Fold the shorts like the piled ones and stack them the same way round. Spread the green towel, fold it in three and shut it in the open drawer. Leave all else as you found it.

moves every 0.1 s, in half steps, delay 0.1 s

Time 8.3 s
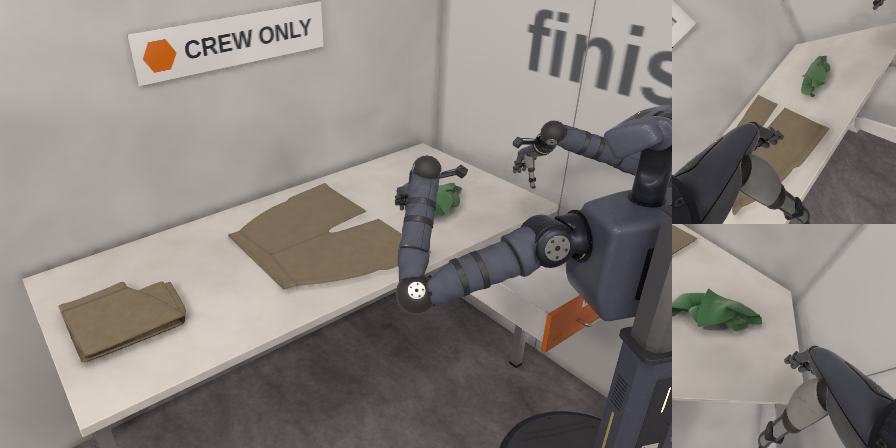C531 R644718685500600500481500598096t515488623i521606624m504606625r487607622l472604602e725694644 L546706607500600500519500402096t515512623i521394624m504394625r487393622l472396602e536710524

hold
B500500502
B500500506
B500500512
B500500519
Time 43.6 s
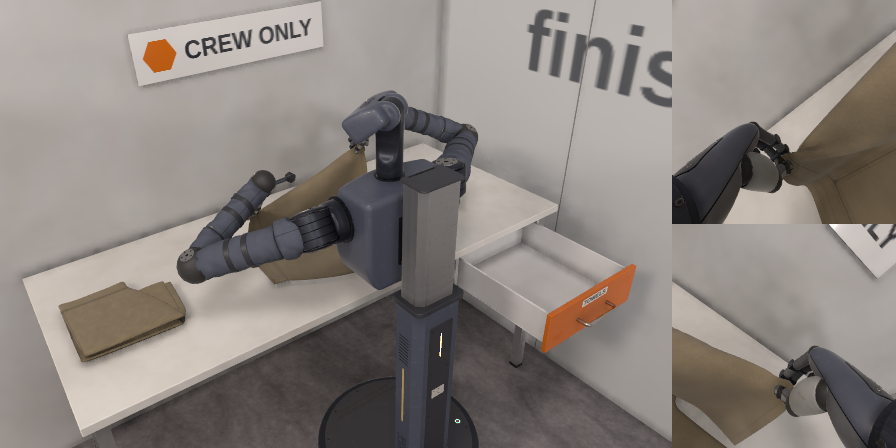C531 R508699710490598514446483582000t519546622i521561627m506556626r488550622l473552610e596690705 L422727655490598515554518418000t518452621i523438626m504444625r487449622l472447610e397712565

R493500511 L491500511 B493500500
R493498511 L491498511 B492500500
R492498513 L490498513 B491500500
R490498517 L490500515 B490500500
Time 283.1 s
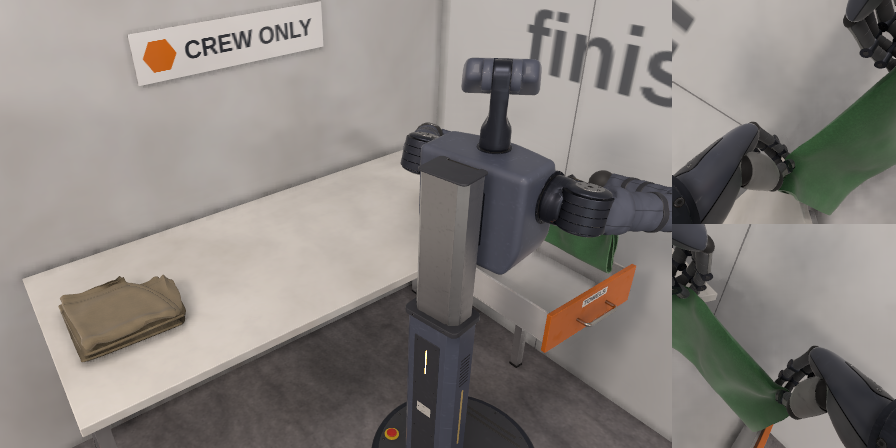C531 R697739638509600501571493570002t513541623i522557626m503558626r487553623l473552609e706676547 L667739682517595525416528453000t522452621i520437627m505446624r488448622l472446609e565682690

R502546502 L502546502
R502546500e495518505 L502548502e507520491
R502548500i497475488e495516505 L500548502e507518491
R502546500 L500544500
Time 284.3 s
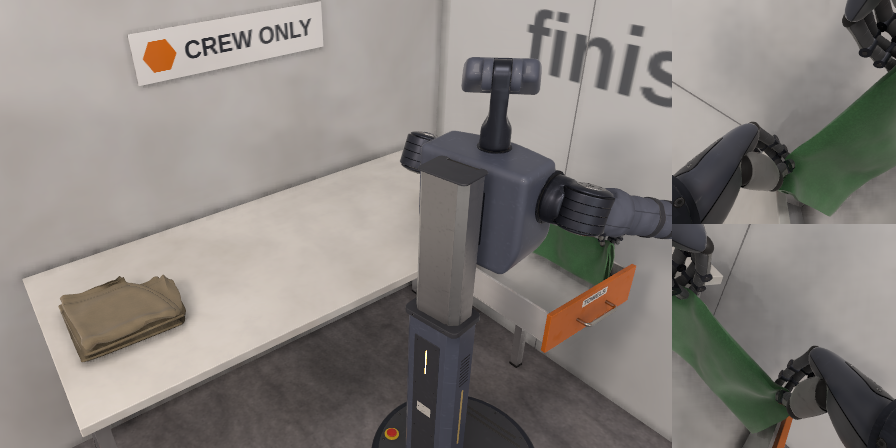C531 R697754639509600501571493570002t513541623i522557626m503558626r487553623l473552609e704684548 L667754682517595525416528453000t522452621i520437627m505446624r488448622l472446609e566690687

hold
L500498500
hold
hold
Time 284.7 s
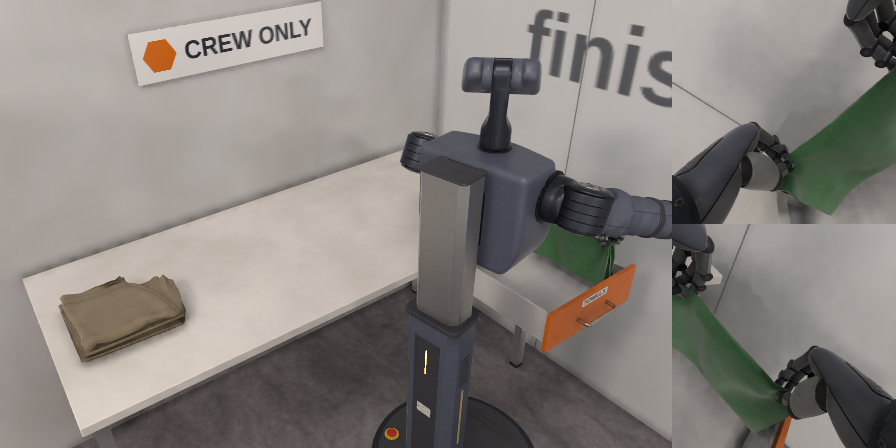C531 R698754639509600501571493570002t513541623i522557626m503558626r487553623l473552609e704684548 L668754682517595525416528453000t522452621i520437627m505446624r488448622l472446609e566690687

hold
hold
hold
hold
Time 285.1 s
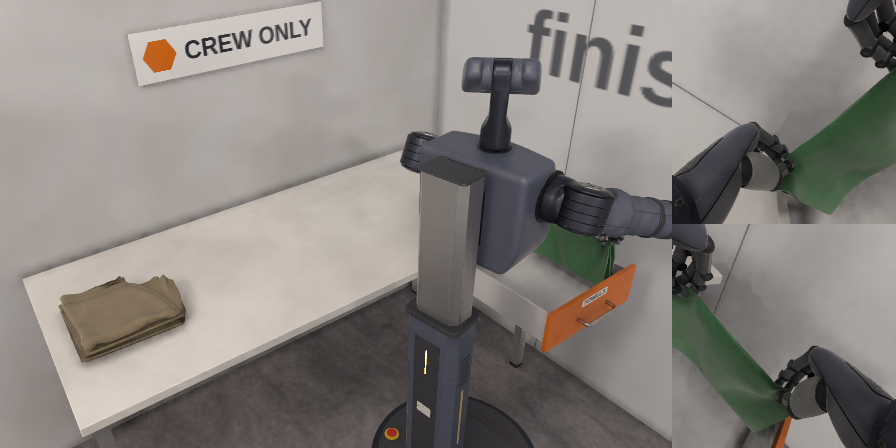C531 R698754639509600501571493570002t513541623i522557626m503558626r487553623l473552609e704684548 L668754682517595525416528453000t522452621i520437627m505446624r488448622l472446609e566690687

R496518497 L496520497
R491536495 L491538493
R487544494 L487544492
R487542492m502485493 L487540492
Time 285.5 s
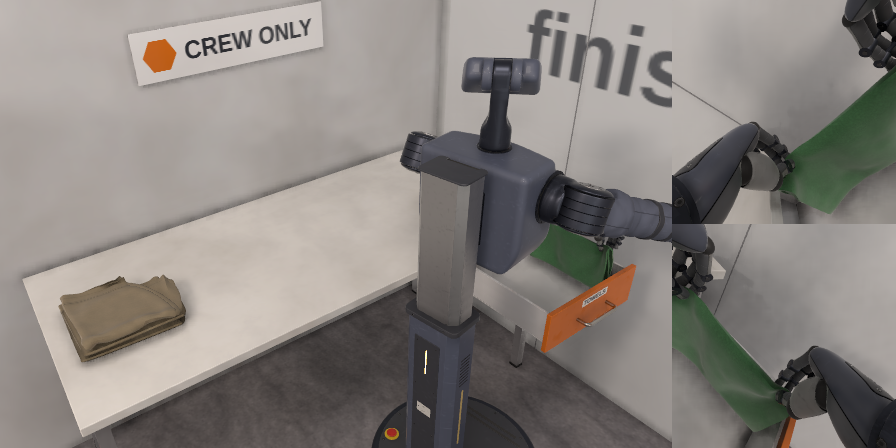C531 R696759638509600501571493570002t513541623i522557626m503558626r487553623l473552609e703686548 L666759681517595525416528453000t522452621i520437627m505446624r488448622l472446609e566692686

R484540488 L485540490e497518492
R482538486 L482538488
R478536485e494516501 L478536487
R476534483 L476536485
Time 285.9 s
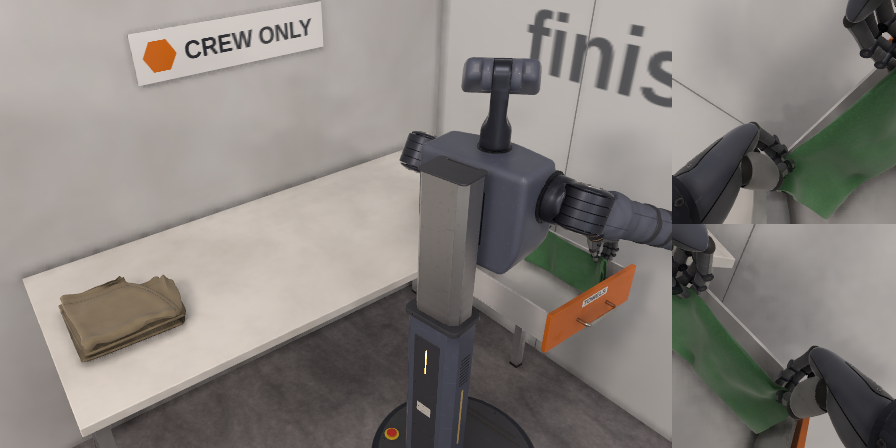C531 R693768635509600501571493570002t513541623i522557626m503558626r487553623l473552609e701692548 L663768679517595525416528453000t522452621i520437627m505446624r488448622l472446609e565697684

R474534483 L476534483
R474534481 L474534483
R476534483 L474534483
R476532483 L474534483e489514493
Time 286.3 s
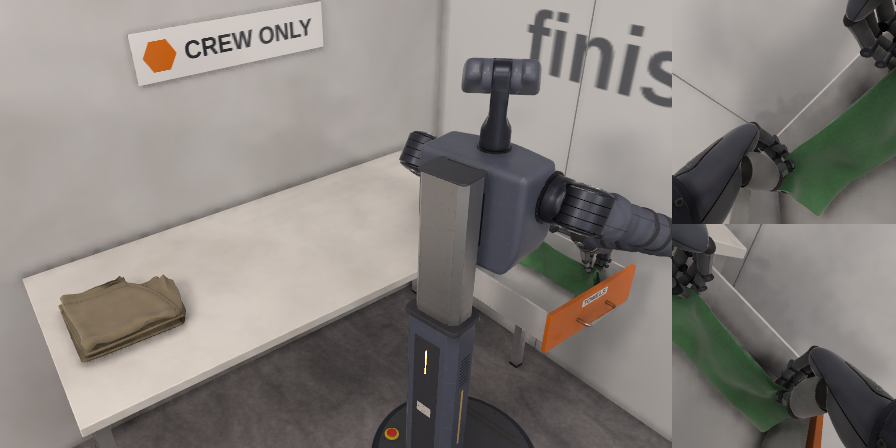C531 R687775632509600501571493570002t513541623i522557626m503558626r487553623l473552609e699696547 L657775675517595525416528453000t522452621i520437627m505446624r488448622l472446609e561702682

R474532481 L474532483
R474532481 L474532481
R474532481 L472532481
R473530479e490516499 L472530481
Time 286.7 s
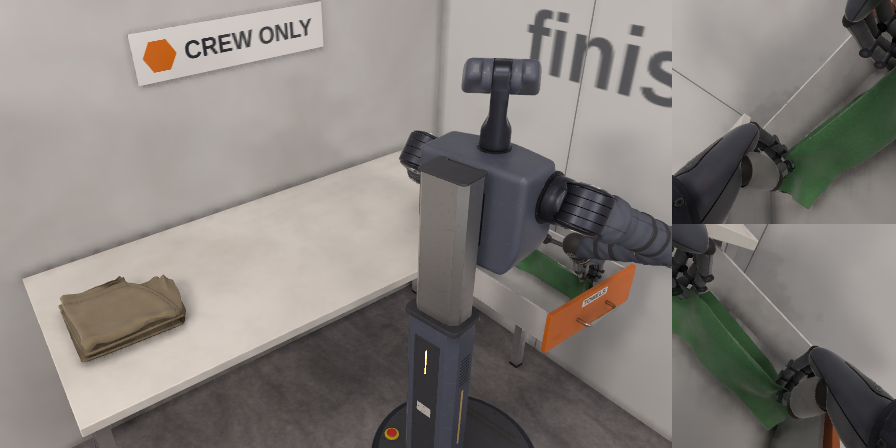C531 R681783628509600501571493570002t513541623i522557626m503558626r487553623l473552609e697701546 L652783671517595525416528453000t522452621i520437627m505446624r488448622l472446609e559705680

R471528479 L472528481
R470528482 L472528481
R469528480 L471528479
R473526479 L471526479
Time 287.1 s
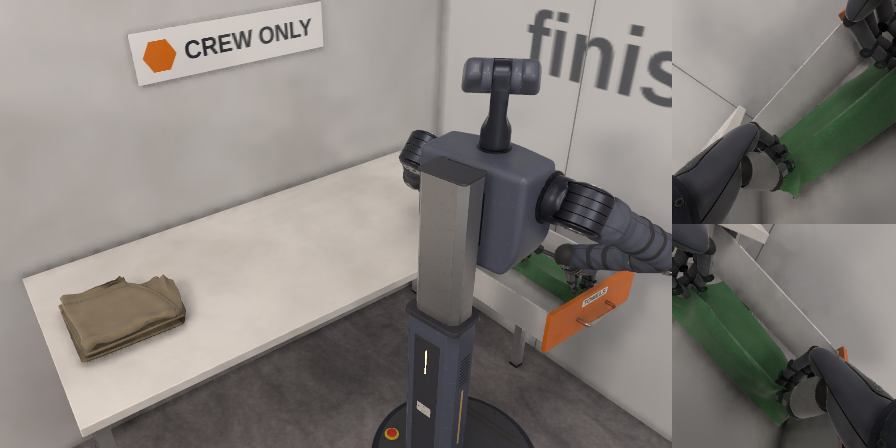C531 R675789624509600501571493570002t513541623i522557626m503558626r487553623l473552609e694705546 L645789667517595525416528453000t522452621i520437627m505446624r488448622l472446609e555709678

R484514488 L482516486
hold
R500500500 L500500500
hold
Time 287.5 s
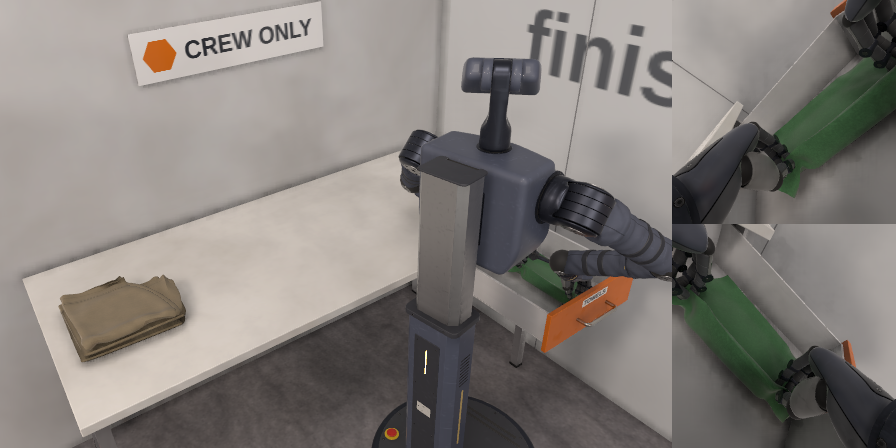C531 R672792621509600501571492570002t513541623i522557626m503558626r487553623l473552609e692708545 L642792665517595526416528453000t522452621i520437627m505446624r488448622l472446609e553711676

hold
hold
R491500495 L491500495e500496504
R485502490498500502500 L485502490500500502500
R480502486 L480502488
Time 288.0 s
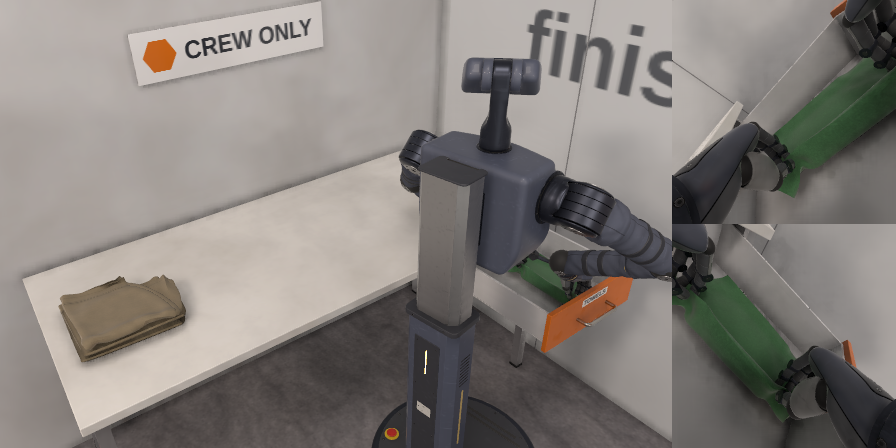C531 R671792621509600501571493570002t513541623i522557626m503558626r487553623l473552609e692709545 L642792665517595525416528453000t522452621i520437627m505446624r488448622l472446609e553711677

R482502486e498502500 L480502486
R480502486 L480502486498500500500
R480502488 L480504488
R480504486498500502500 L482504488500500502500
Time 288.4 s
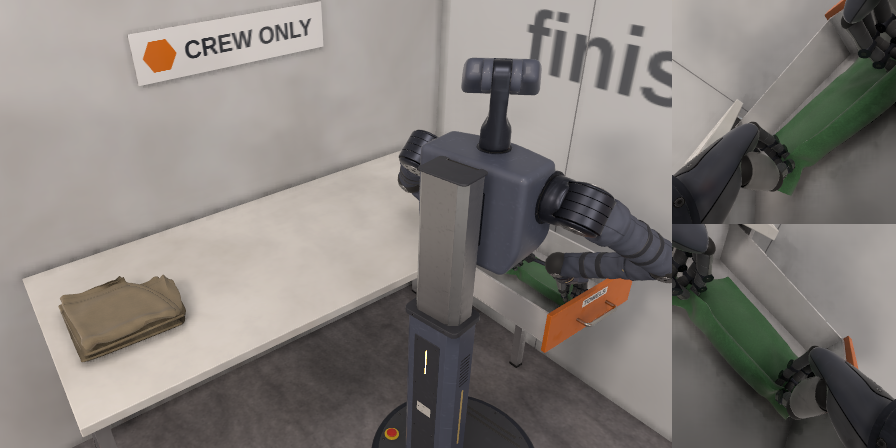C531 R667792618508600501571494570002t513541623i522557626m503558626r487553623l473552609e692709544 L637792662516595525416527453000t522452621i520437627m505446624r488448622l472446609e550711677

R482502488 L482502488500500502500
R491500493 L489500493
L496500498
L500500500
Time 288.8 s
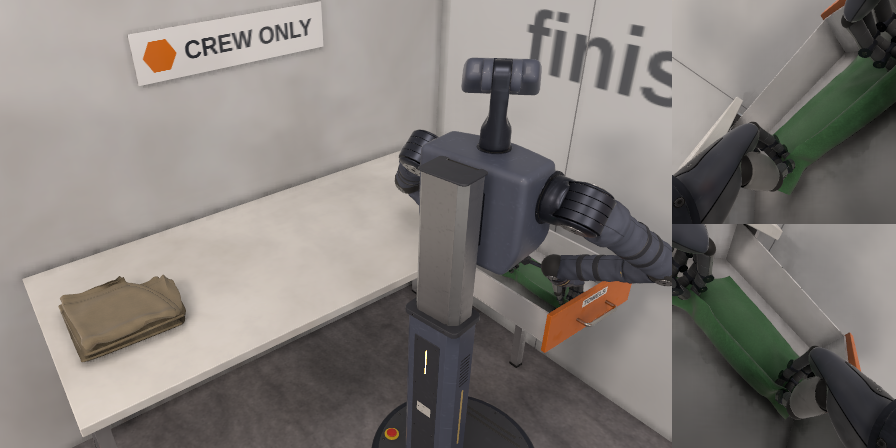C531 R664793616507600500571495570002t513540623i522557626m503558626r487553623l473552609e691711544 L634793659516596525416526453000t522452621i520437627m505446624r488448622l472446609e548712676

R500500500
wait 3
R498502500
hold
hold
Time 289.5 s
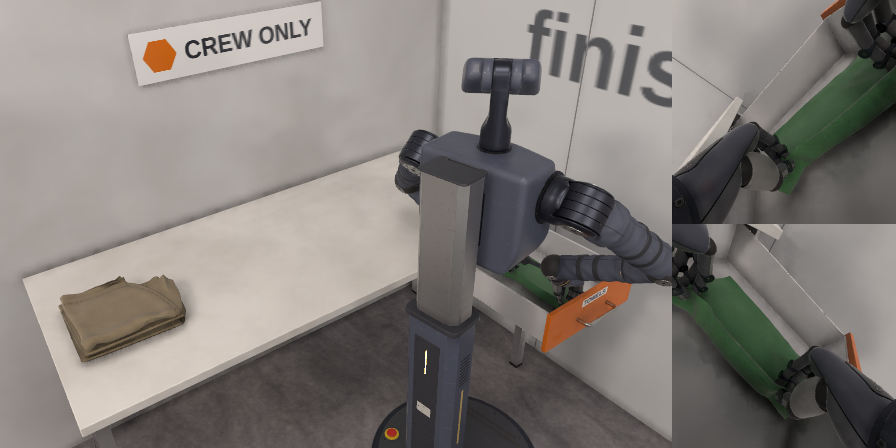C531 R663793616507600500571495570002t513540623i522557626m503558626r487553623l473552609e691711544 L634793659516596525416526453000t522452621i520437627m505446624r488448622l472446609e548712676

hold
R498500498498500502500t508537479i498477490m502486494r500498499l500501500 L498500498498500502500t499471482i499529488m500508496
R496500497496500502500t505521490i498487494m501493496r500502499l499504500 L496502497497500504500t496486493i500519493m500503498r500496500l500496500
R496500497497500504500t503502499i500498499m501499499r500506499l499508500 L494502497497500504500t493506501i500508497m500497500r500493500l500494500
R494500497497500504500t502494501i501502500m500502500r500507499l499508500 L494500497498500504500t492513503i499504498m500495501r500492500l500492500
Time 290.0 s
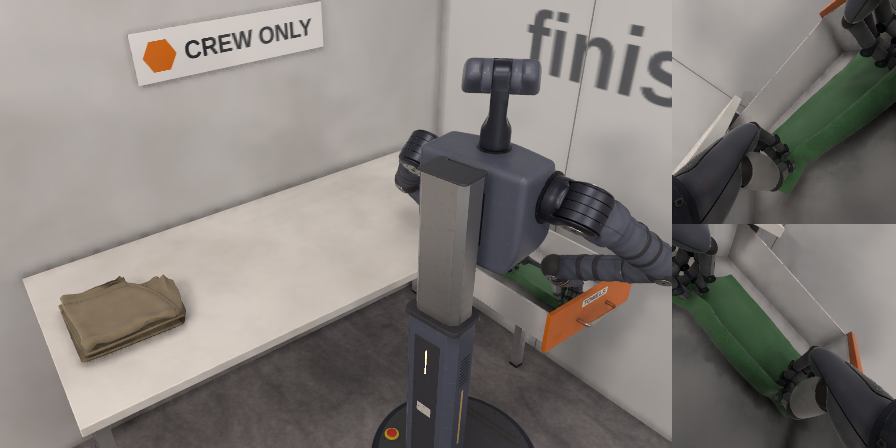C531 R663793616506600499571496570002t513540623i520557626m504558626r487553623l473553609e691711544 L633793659514596524415524452000t523453621i522437627m504446624r488448622l472446609e548711676

R494500497497500504500t502491501i501505500m501504500r500509499l500508500 L496500497498500504500t491517503i500501498m500492501r500492500l500493500
R494500497497500504500r500504500 L495502495497500504500t494513502i500499499r500496500l500495500
R496502497494500503500t501491500i500507499m500505499r500505500l501506500 L495502495497500506500t498509500i500495500m500494500r500495500l500494500
R496502497494500503500t500497500i500503500 L494500497497500506500t501503500
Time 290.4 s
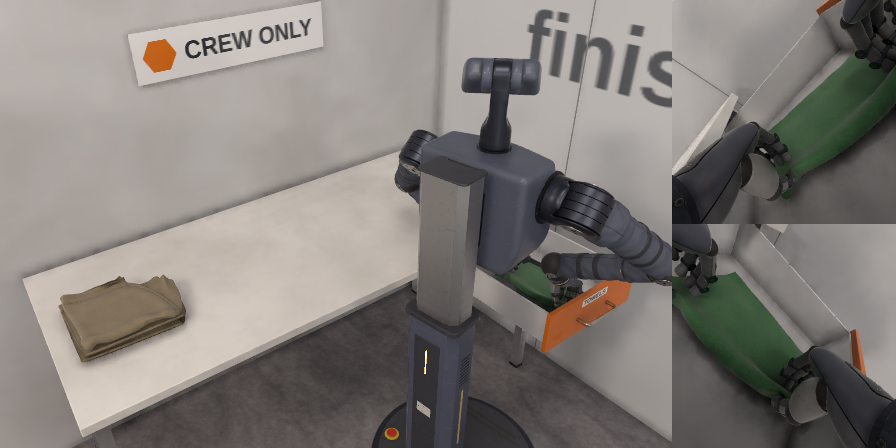C531 R661793615503600496572501570017t515531624i521562626m504562626r487563622l472563609e691711544 L632793658510597522415520452018t514471625i521439625m504437625r488438622l472436609e548711677

R494500497497500504500t500497500i500504500m500505500r500505500l500506500 L494500497497500504500t501502499i500495500m500496500r500495500l500495500
R493500495497500504500t500498500i500503500r500504500 L494502497497500504500t501502500i500496500m500497500r500496500l500496500
R487502490495500505500e500496504 L487502490497500506500r500497500
R480502486493500507500t500498500m500502500r500502500l500502500e500496504 L480500484495500511500t501502500i500498500m500498500r500498500l500498500
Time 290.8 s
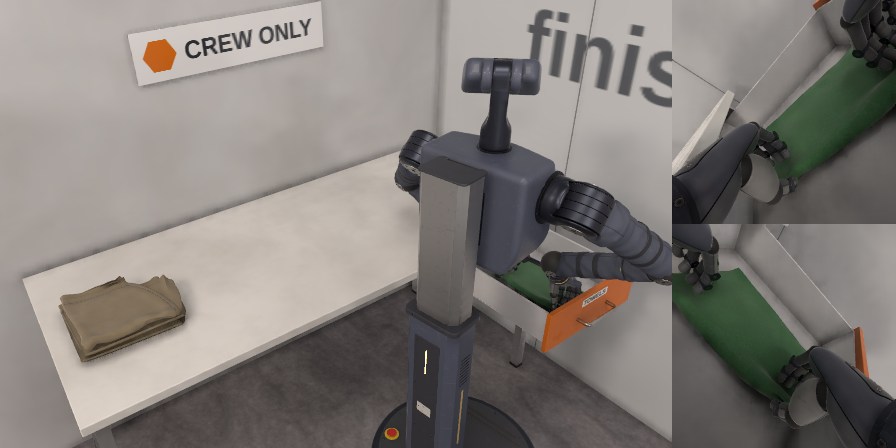C531 R660794614500600492571506570026t515526624i521567625m504567625r487568622l472570609e691711544 L630794657506598519414515452026t515474624i521433625m504433625r488432622l472430609e548710677

R478500487493500509500e500500502 L480500484493500511500t500501500
R480500488493500507500 L484500488493500511500t500501500r500499500
R487494492495500505500 L489494491
R491488493 L491488495498500504500e501488508
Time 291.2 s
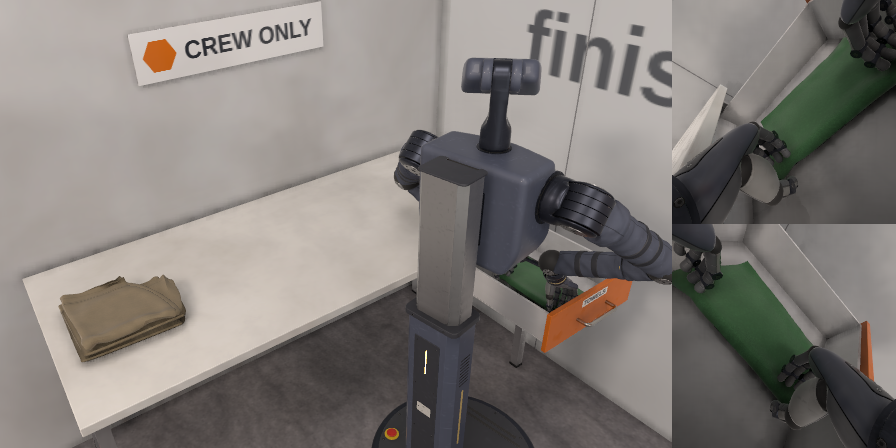C531 R655794611494599487571513569028t515525624i521568625m504569625r487569622l472571609e691710545 L626794654499599515413506451029t515475624i521432625m504431625r488431622l472429609e548709678

R495480495 L494478497
R496470497 L496468497500500500500
R498456498502500500500 L498456498502500498500
R500444500502500498500e516478500 L500446500503500496500
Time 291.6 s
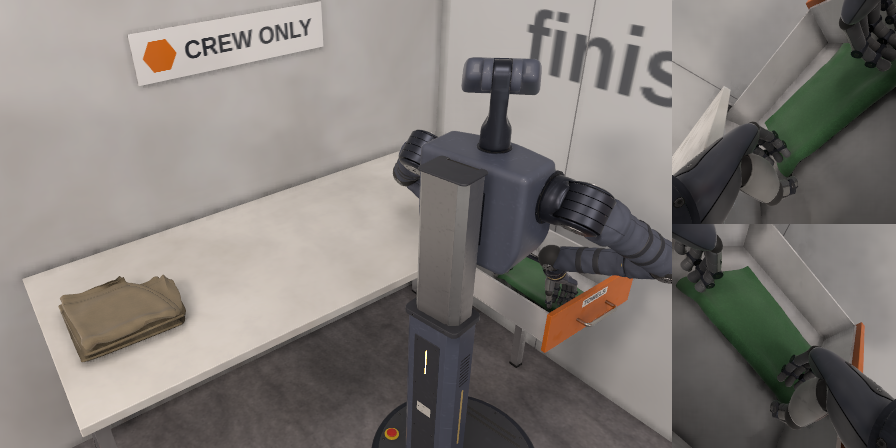C531 R654788610494599487571514569028t515525624i521568625m504569625r487569622l472571609e692709544 L625788653498599515413506451029t515475624i521432625m504431625r488431622l472429609e547707680

R502440502502500496500e517474504 L502442502503500496500
R504440503503500496500e516476502 L504440503502500496500
R504442503504500498500e514478500 L504440503501500494500
R506442503504500498500e514478500 L504442503503500494500
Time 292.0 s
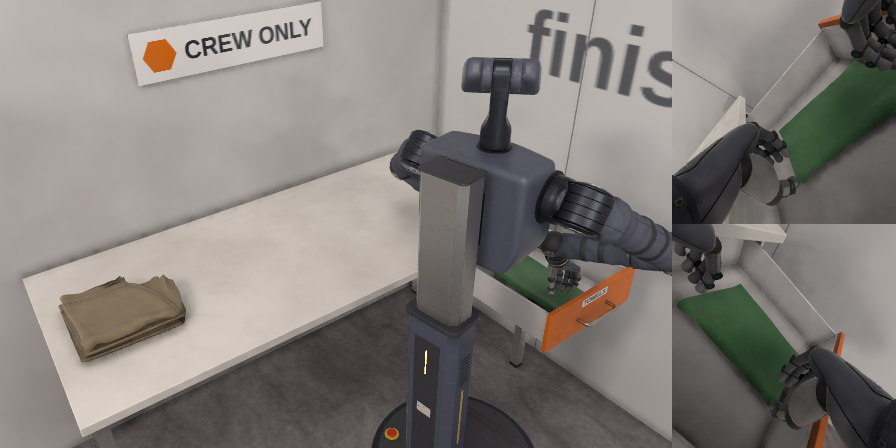C531 R655775610496599489571510569028t515525624i521568625m504569625r487569622l472571609e695704544 L625775654502599517413510451029t515475624i521432625m504431625r488431622l472429609e545702682

R509440505503500496500e512476503 L509442505505500495500
R509442507503500496500e513476505 L511442507503500496500
R513444508503500496500 L513442508503500494500
R513448508503500496500 L511448509503500496500e501478512
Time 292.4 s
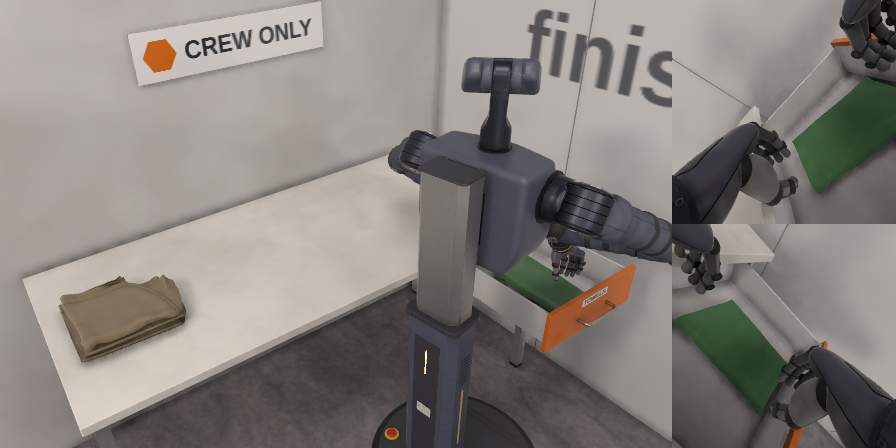C531 R657762612499600492571506570028t515525624i521568625m504569625r487569622l472571609e698699544 L627762655506598519414515452029t515475624i521432625m504431625r488431622l472429609e544698685

R507466505 L507468505502500498500
L502490502
R500500500
hold
L500500500
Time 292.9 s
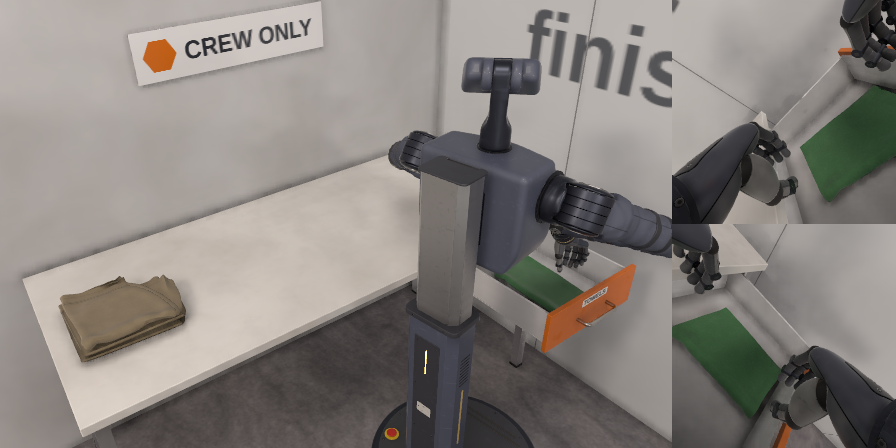C531 R658756613501600494572504570028t515525624i521568625m504569625r487569622l472571609e700696544 L629756656508598521414517452029t515475624i521432625m504431625r488431622l472429609e544695686

hold
R507496495502500502500t500499500i500501500m500501500r500501500l500501500 L499486508t500501500i500498500m500498500r500499500l500498500
R520488485507502505500 L495458527496498500500
R529482476509504507500i500501500r500501500 L493440539494496501500t500503500i500497500m500498500r500497500l500497500
R531482474509504509500i500501500 L491436543494496501500t500502500r500498500
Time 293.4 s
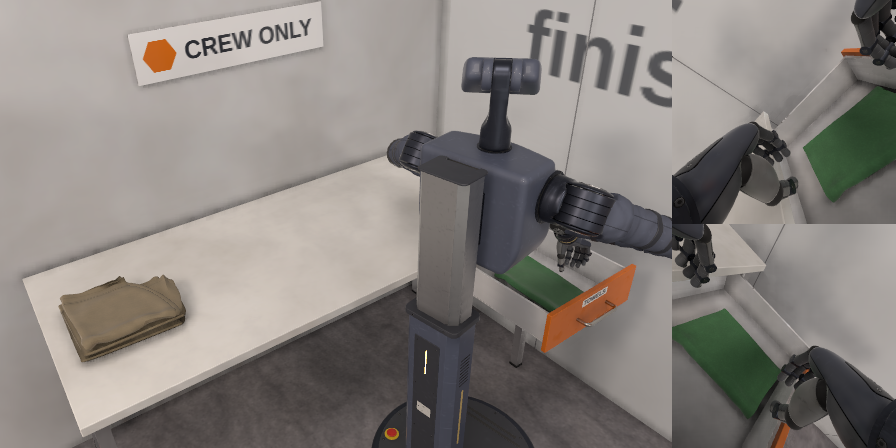C531 R660755611499600496572504569030t515524624i521569625m504569625r487570622l472572609e701695540 L628752659507598519414516451031t515476624i521430625m504430625r488430622l472427609e542692687

R531484476507504509500t500499500i500501500m500501500r500501500l500501500 L489440546494496501500t500503500i500498500m500498500r500497500l500498500e465446512
R531484476507502509500 L486442548496496500500
R531486476509502509500t500498500i500501500m500501500r500501500l500501500e510468434 L484444548496496500500t500503500i500498500m500497500r500498500l500498500
R533488474509504509500t500499500 L483444546494494503500
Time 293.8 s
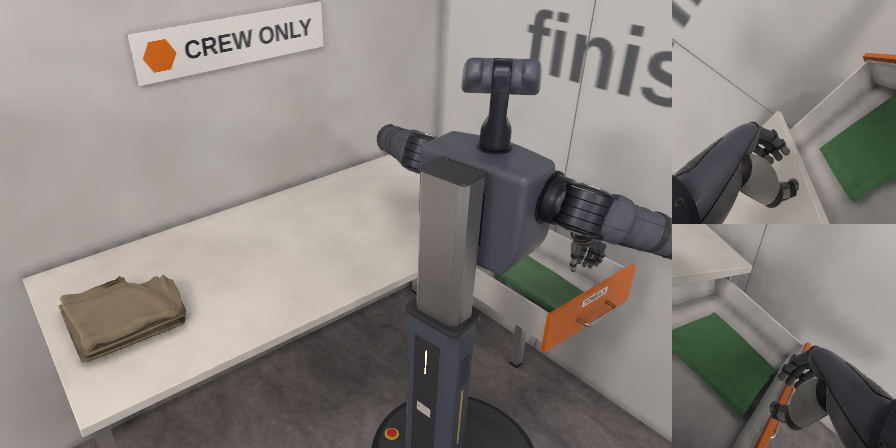C531 R667752606492600502573504568031t515524624i521570625m504570625r487571622l472573609e704690527 L626739669507599516416514448036t515479624i521428625m504428625r488427622l472425609e533681690

R533492472509504509500t500499500i500501500m500501500r500501500l500501500 L482446549494494503500t500503500i500497500m500497500r500498500l500497500
R533494472509504511500 L480450549494496501500
R533496472509504511500t500499500i500501500m500501500r500501500l500502500 L478454549496494500500t500502500i500498500m500498500r500498500l500498500
R533496472507504509500 L476454551496492500500
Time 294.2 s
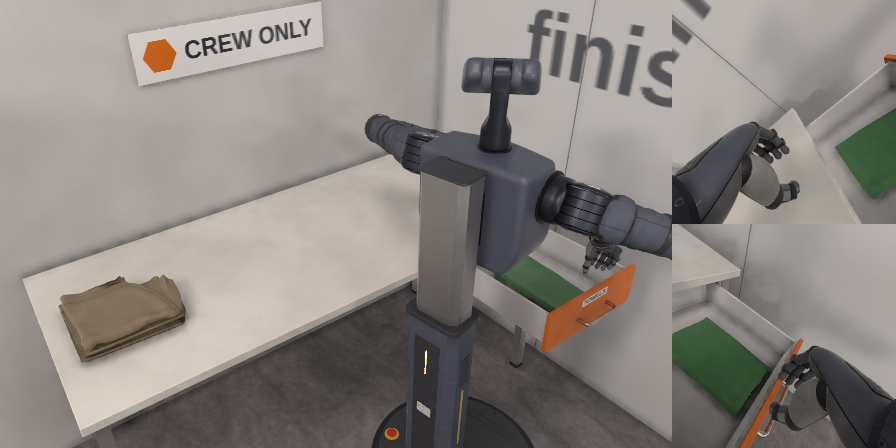C531 R674750600485598509575505566033t515523624i521571625m504571625r487572622l472573609e704684512 L622727679505599512418511444042t515481624i521425625m504425625r488425622l472422609e524672689

R533498472507504509500t500499500i500501500m500501500r500501500 L476456551494492501500t500502500i500498500m500498500r500498500l500498500
R535498472509504509500 L474456554494492501500m500499500
R535498472509504509500t500498500i500501500m500501500r500501500 L473458556496492500500t500502500i500498500m500498500r500498500l500498500
R533498470509506509500 L471460556496492500500
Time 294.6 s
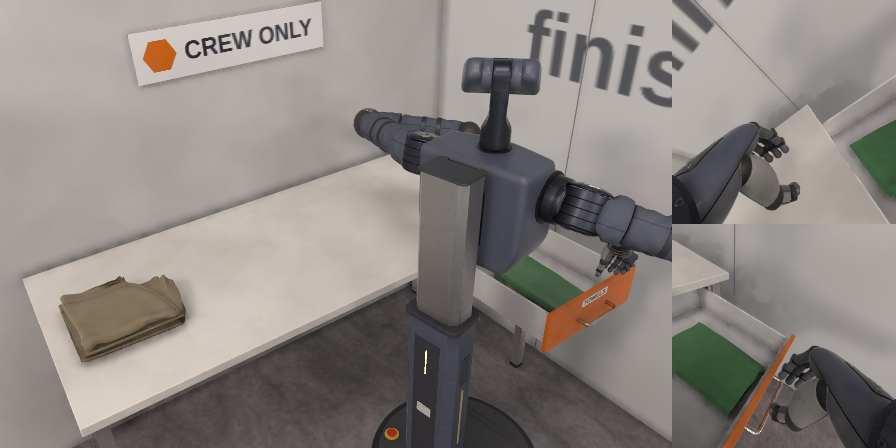C531 R681749595479596516576506564035t515522624i521572625m504572625r487573622l472575609e701678498 L617717690504600508421508439046t514483624i521423625m504423625r487423622l472420610e515666687

R533498470509506511500i500501500m500501500r500501500l500501500 L469462558496492500500t501502500i500498500m500498500r500498500l500498500
R535500470509504511500 L467464558496490500500
R535500470509504509500i500501500m500501500r500501500l500502500 L467464558496490500500t500502500i500498500m500498500r500498500l500498500
R535500470509504509500 L465466561494492501500m500499500
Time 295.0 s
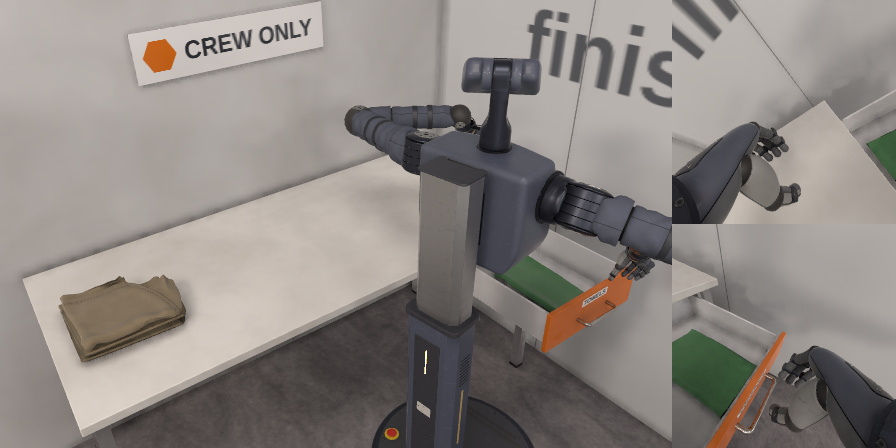C531 R688748588472593524578508562038t514520624i521573625m504573625r487574622l472576609e697673487 L610709703503600505425506434049t515485624i521421625m504421625r487421622l472418610e509663683

R527500477507504507500 L472476548496494500500
L487488522
R502500498
hold
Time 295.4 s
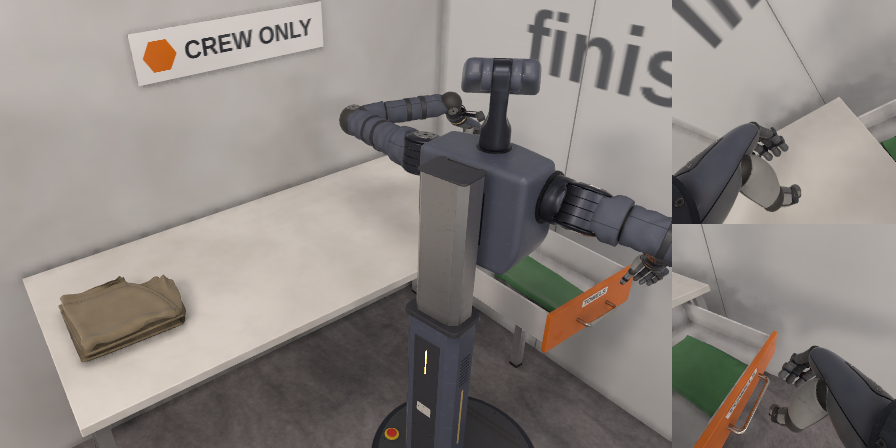C531 R693748584468590529579508560038t514520624i521574625m504574625r487574622l472577609e693669481 L604704712503600502428504430052t515486624i521420625m504420625r487420622l472417610e505661681

hold
hold
hold
L500502500
hold
